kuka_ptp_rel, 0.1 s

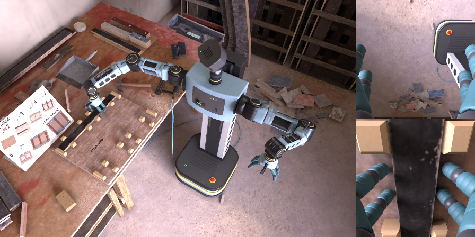R joints 92 90 -109 63 99 -73 61, 353 -669 832, 2 0 -100, 2 -100 0, 61, tips 19 -38 131, 19 39 131, -19 36 131, -19 -36 131. L joints -63 79 91 123 101 -115 115, 309 422 1042, 0 0 -100, 0 -100 0, 112, tips 19 66 131, 19 -66 131, -19 -66 131, -19 66 131. Torso joints 651. Base. Camera 1082 422 2382, -49 -32 -81, -53 85 -1

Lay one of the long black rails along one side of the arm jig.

R: GRIP(63.9)
R: SET_ring({ring_x 0.0, ring_y -1.0, ring_z 0.0})
